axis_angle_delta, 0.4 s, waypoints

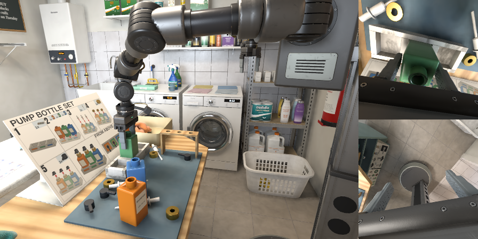R 369 -350 331, 0 0 -100, -42 -91 0, 110. L 608 361 101, 1 0 -100, -35 94 0, 66. Base. Camera -2 883 453, 54 -78 -32, -82 -57 -1

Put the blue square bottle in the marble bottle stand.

right position: 0.0 0.1 0.1
left position: 0.0 0.0 3.0; rotation: 0.07 0.37 0.93 0.6
base: 0.0 0.0 0.1
